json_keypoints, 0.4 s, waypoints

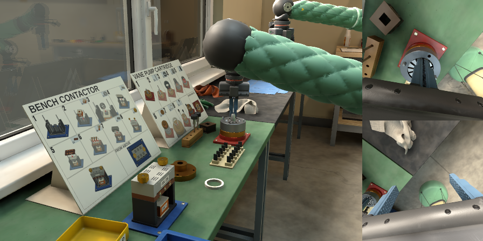R 756 -248 280, 0 1 -100, -32 -95 -1, 110. L 749 124 98, 0 0 -100, -84 -54 0, 3. Camera 51 1210 474, 63 -71 -30, -75 -66 -1
{"right": {"points": [756.4, -249.2, 400.4, 777.2, -187.0, 280.7, 735.0, -309.9, 280.1]}, "left": {"points": [749.7, 123.3, 218.1, 739.6, 117.7, 98.1, 758.8, 130.0, 98.0]}}

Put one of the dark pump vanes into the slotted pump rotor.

{"right": {"points": [756.0, -249.7, 400.6, 776.6, -187.5, 280.9, 734.6, -310.6, 280.4]}, "left": {"points": [749.4, 123.1, 209.0, 740.4, 118.3, 89.0, 757.2, 129.2, 89.0]}}
